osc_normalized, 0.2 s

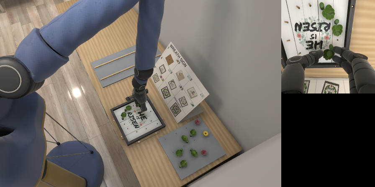R 220 -648 72, 3 0 -100, 95 31 2, 26, tips 0 -25 176, 15 23 178, -15 24 178. Base. Camera -342 -615 1187, 50 -3 -87, -9 -100 -2

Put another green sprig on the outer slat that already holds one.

[0.072, 0.086, -0.043, 0.007, -0.006, -0.054, 0.85, 0.000, 0.000, 0.000, 0.000, 0.000, 0.000, 0.000, 0.000, 0.000, 0.000, 0.000, 0.000]
